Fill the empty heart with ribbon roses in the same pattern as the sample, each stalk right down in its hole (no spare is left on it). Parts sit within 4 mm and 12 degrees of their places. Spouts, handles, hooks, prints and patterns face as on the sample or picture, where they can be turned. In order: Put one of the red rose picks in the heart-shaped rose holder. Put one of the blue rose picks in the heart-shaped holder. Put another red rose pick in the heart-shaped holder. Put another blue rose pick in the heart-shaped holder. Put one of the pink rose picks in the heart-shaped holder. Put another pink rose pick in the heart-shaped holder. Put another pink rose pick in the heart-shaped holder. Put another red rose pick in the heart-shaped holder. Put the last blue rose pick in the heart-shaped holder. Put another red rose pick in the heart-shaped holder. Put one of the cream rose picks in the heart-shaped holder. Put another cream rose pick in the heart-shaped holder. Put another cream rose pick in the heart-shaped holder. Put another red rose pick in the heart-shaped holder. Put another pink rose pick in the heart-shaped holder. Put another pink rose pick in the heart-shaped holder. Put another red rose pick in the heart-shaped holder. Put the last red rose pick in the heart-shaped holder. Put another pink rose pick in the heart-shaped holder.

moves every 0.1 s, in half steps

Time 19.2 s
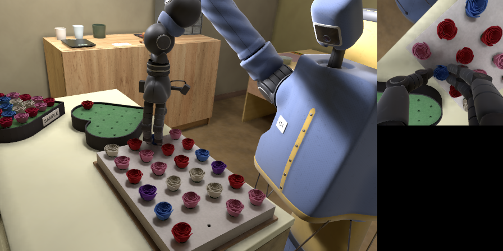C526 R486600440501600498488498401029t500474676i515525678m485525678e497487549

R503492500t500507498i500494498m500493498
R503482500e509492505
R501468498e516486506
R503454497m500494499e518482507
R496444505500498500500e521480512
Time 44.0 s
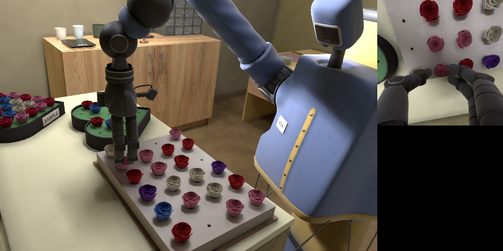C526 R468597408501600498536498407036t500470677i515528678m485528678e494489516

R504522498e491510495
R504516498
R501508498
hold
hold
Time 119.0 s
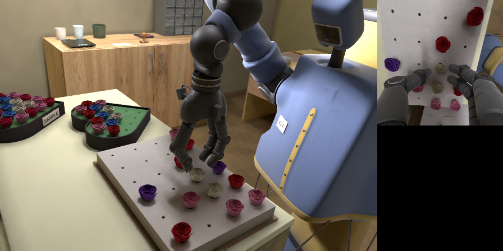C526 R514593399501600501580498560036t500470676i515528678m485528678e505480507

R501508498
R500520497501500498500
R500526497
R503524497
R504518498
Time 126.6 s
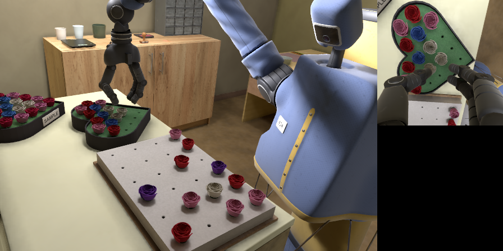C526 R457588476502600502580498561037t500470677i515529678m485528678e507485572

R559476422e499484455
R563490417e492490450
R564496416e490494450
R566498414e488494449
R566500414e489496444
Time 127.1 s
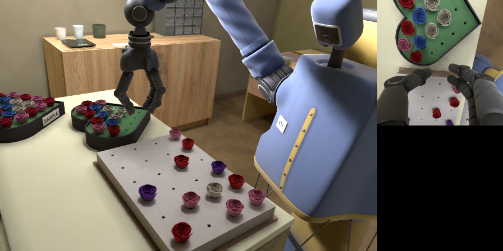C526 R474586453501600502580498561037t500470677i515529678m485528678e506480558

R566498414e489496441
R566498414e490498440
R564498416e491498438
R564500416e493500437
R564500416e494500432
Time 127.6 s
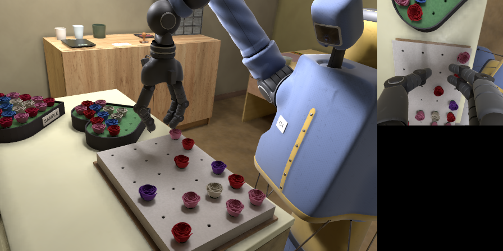C526 R491586430501600502580498561037t500470677i515529678m485528678e505478539

R564504416e495502431
R561512423e491508436
R551522435e487514443
R534526456e485516462
R520524475e484516479
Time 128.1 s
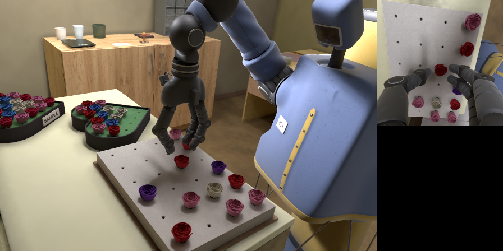C526 R503591413501600502580497561037t500470677i515529678m485528678e504479521

R510514490e487512494
Re492506501
R501498498
hold
hold
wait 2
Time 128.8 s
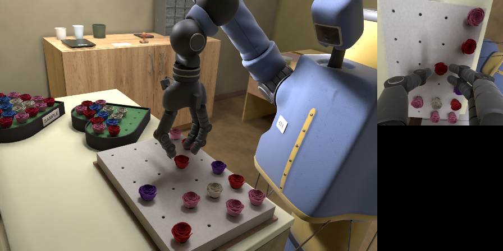C526 R504593413502600502580498561037t500470677i515529678m485528678e503480520

R502498501
hold
hold
hold
R504510498
R504522498498500499500
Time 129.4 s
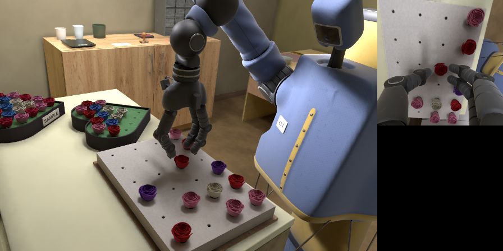C526 R504594413502600502580498561037t500470677i515529678m485528678e502481520

R504528498
R503526500
R501520498
R501512498
R504506498
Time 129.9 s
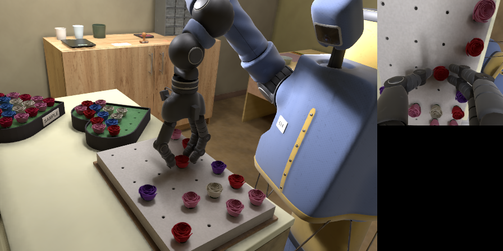C526 R504600413502600501580497561037t500470677i515529678m485528678e499484519

hold
hold
hold
Rt500505500i500495500m500494500
hold
Rt500505500i500495500m500494500
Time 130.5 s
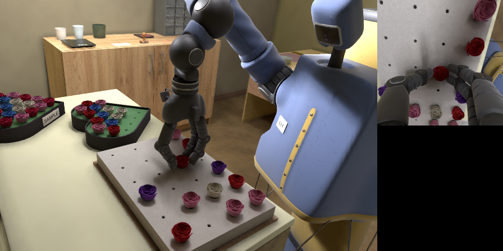C526 R504600413502600501580497561030t500473677i515525678m485524679e498485519

Rt500501500i500499500m500499500
Rt500504499i500498500m500497499
Rt500507498i500496499m500495498
Rt500509497i500494498m500493498
Rm500493498
R501492498t500509497i500493498m500492498
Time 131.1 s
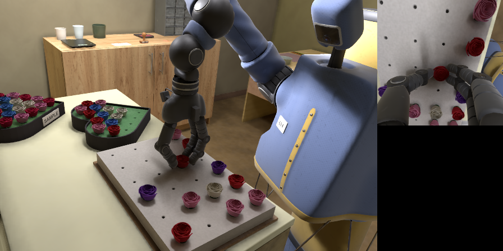C526 R504600413502600501580497561028t500474677i515525678m485524678e498485519

R501482498i500494498
R503468500e516484506
R503454500e525476508
R496442507
R484434523
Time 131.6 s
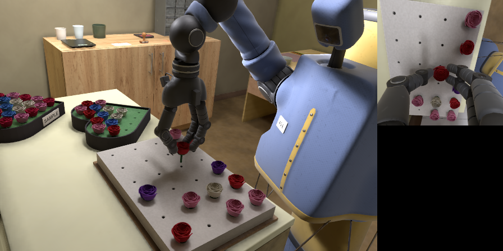C526 R503589414502600501579498561027t500474677i515524678m485524678e503480522

R466436544
R450450567
R441468581502500501500e514490571
R437484586e511496571
R437492586e505502569
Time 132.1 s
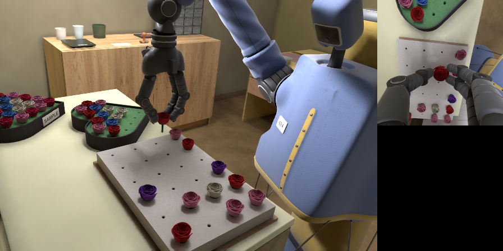C526 R488580434503600500579498561027t500474677i515524678m485524678e508476541

R434498586e501506568
R434498586e503508565
R436498587e506508562
R436498587e506508559
R436496587e507510555
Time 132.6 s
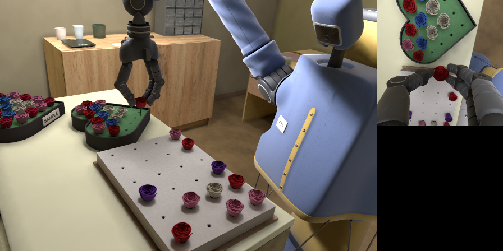C526 R470580459503600500579498561027t500474677i515524678m485524678e509478559

R436496587e506510552
R435498589e507510548
R436498587e506510544
R436498587e505512541
R438502584e502512535
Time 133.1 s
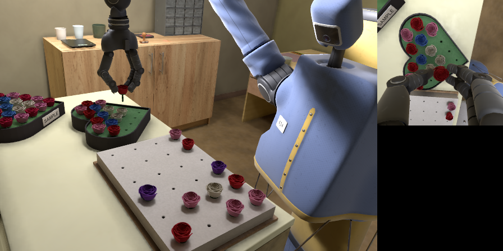C526 R452580483503600500579498561027t500474677i515524678m485524678e511481574

R442510577e497516532
R455518561e494518523
R471524538
R486518517
R496508505
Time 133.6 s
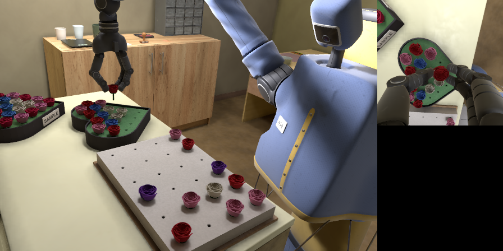C526 R443586495503600500579498561027t500474677i515524678m485524678e510485580

hold
R504496498
R504496498502500501500
R503506500
R501522498
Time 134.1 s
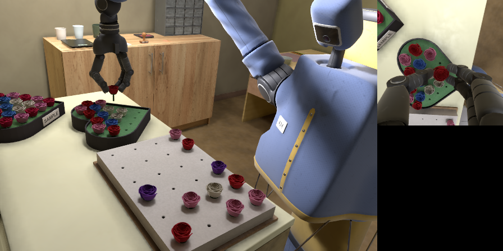C526 R443587495502600501579498561027t500474677i515524678m485524678e510486580

R501530498
R501528498
R501524498
R504522498
R503524500
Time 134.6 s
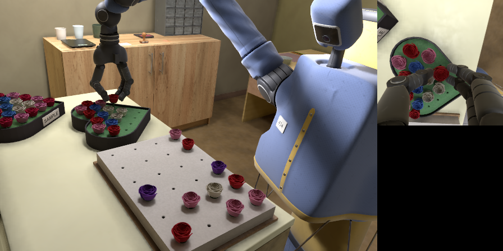C526 R443595495502600501579497561027t500474677i515524678m485524678e506489581

R500526500e489510504
R501524498e490510502
R504516498
R503510500
hold
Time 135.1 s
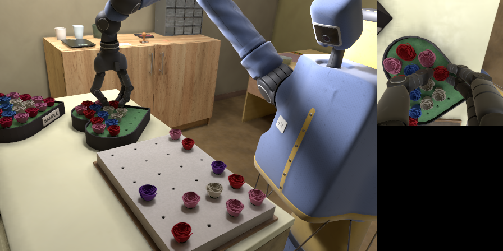C526 R443601495502600501579497561027t500474677i515524678m485524678e504492582

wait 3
Rt500506498i500495499m500494498
Rt500502500i500498500m500498500
Rt500499500i500501500m500501500
Rt500498500i500502500m500502500
Rt500497500i500504500m500503500
Rm500503500
Ri500502500m500504500
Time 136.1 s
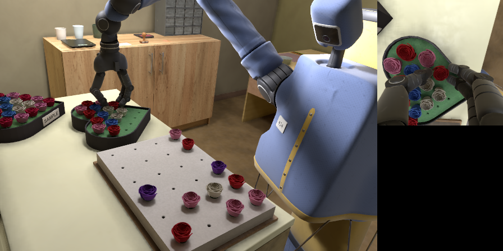C526 R443601495502600501579498561034t500471677i515528678m485527679e504492582

Rm500502500
R503494500
R503488500
R501480498
R503466497
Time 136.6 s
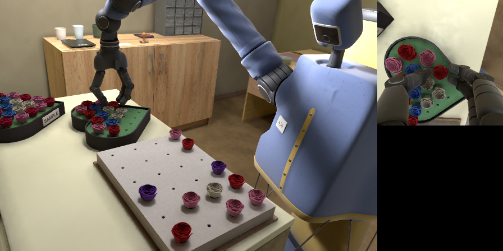C526 R443599495502600501579498561036t500470677i515529678m485529679e505491582

R507456495
R522452482502500501500
R541454466
R562462450e514476483
R575476440e510482482
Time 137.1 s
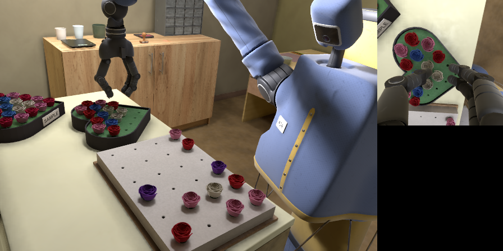C526 R451587489501600502580498561036t500470677i515529678m485529679e510485579

R579490436e502488481
R579498436e499492479
R580498434e497494479
R580500434e493496476
R580500434e494494472
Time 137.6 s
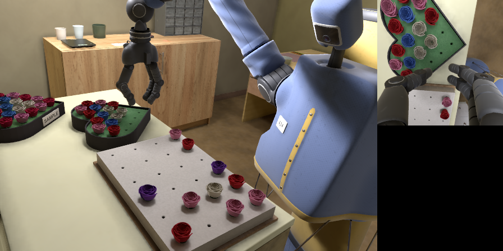C526 R472586471501600502580498561036t500470677i515529678m485529679e511481571

R583500434e494494469
R583500434e491494467
R579504436497500497500e488496464
R572512441e485500464
R562520450e482506465
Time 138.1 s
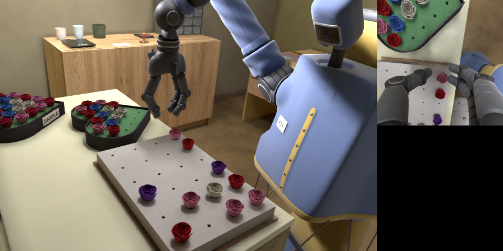C526 R492588454501600502580498560036t500470677i515529678m485529679e510478560

R543522463
R525522479
R512514492
hold
hold
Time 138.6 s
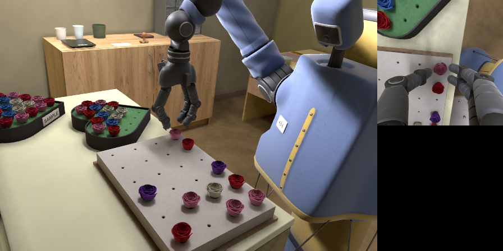C526 R498593449501600501580498561036t500470677i515529678m485529679e507479556

R503512497
R504526495
R505530497
R504524498
R503518500
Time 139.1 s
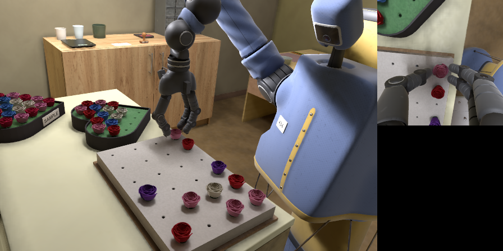C526 R499598449502600501580498560036t500470677i515529678m485529679e503482555

R501512498
R501506498
hold
R503498500
hold
Rt500505500i500495500m500494500
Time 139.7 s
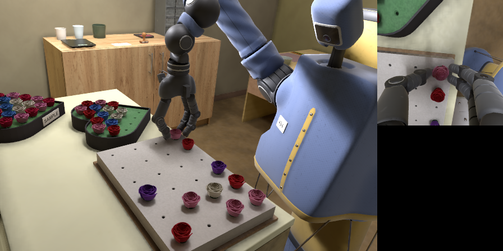C526 R499601449502600501580498561036t500470677i515529678m485529679e502483555

Rt500506500
Rt500506500i500495500m500493500
Rt500502499i500499499m500497499
Rt500505498i500497499m500496498
Rt500508497i500495498m500494497
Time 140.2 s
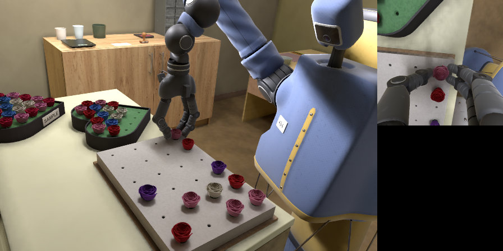C526 R499600449502600501580498561029t500474677i515525678m485525679e502483555

R501496498t500509497i500494498m500493497
R501488498m500493498
R504476498e513490506
R504460498e521484509
R500448500e524482512
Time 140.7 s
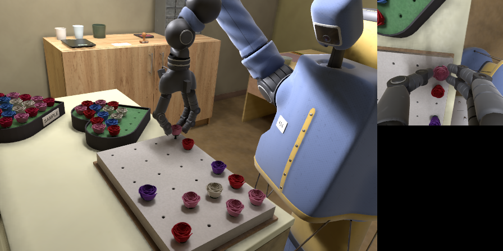C526 R499596449502600501580498560028t500475677i515525678m485524678e505481555

R487440513e528482523
R471438528e529484534
R452446549e527492546
R438462563e520498551
R429480571e513506550
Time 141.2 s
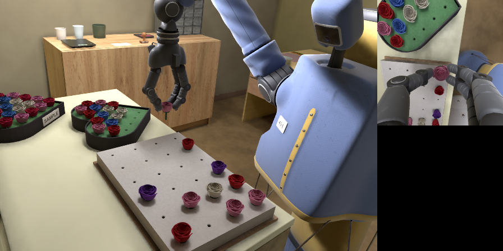C526 R489582459502600501580498561028t500475677i515525678m485524678e512478566

R427490572e509510546
R427496572e506514544
R426498574e504512539
R426500574e502512535
R427500572e500514531
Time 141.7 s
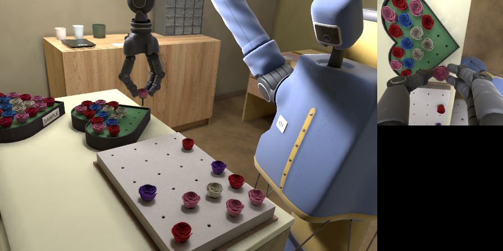C526 R468581479503600500580498561028t500475677i515525678m485524678e514481578

R434506567e498514524
R442512558
R458516541
R477518525
R490510510
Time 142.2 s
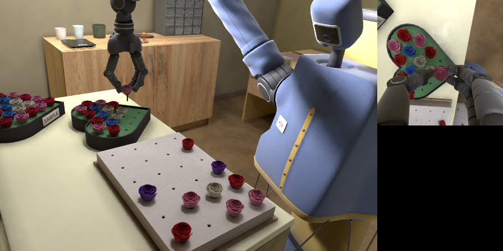C526 R455585493503600500579498561028t500475677i515525678m485524678e513485584

R499502502
hold
hold
R500516500
R500534500503502500500
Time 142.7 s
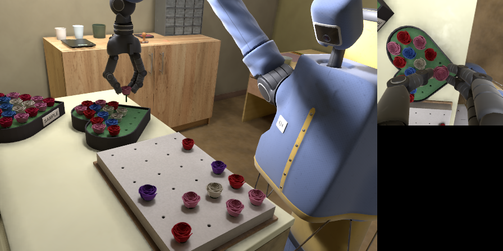C526 R454587494502600501580498561028t500475677i515525678m485524678e512486585

R500536500
R501528498
R504522498e492512506
R504522498e491512505
R501524498e488514505
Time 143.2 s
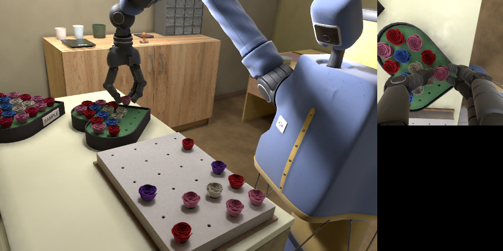C526 R454595494502600502580497560028t500475677i515525678m485524678e509489585

R501526498e486516507
R503520500e489514507
R503512500e492510506
Re495506503
hold
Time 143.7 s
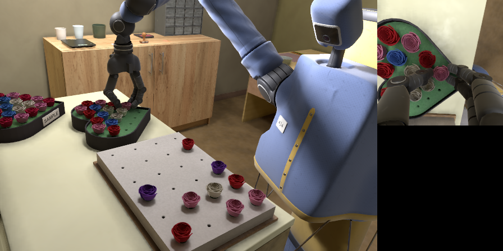C526 R454601494502600502580497560028t500475677i515525678m485524678e507491585

hold
Rt500504499i500497499m500497499
Rt500501500i500499500m500499500
Rt500498500i500502500m500502500
Rt500497500i500503500m500503500
Ri500503500m500503500
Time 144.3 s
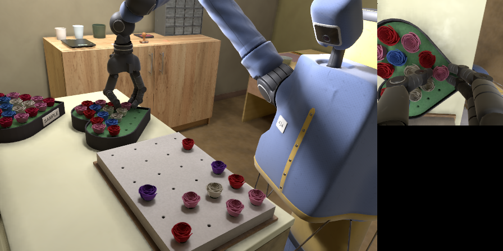C526 R454601494502600502580497560032t500472677i515527678m485526678e507491585

Rt500498500
Rm500502500
Rm500501500
R501492498
R501486498
R504474498
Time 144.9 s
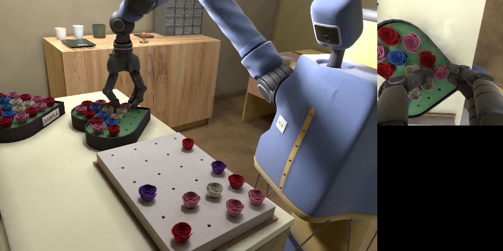C526 R454600494502600502580497560036t500470677i515528678m485529678e507491585

R504460498
R510448488500498500500
R520442470e519472480
R535446446500498500500e515468466
R548458426500496500500e504474457
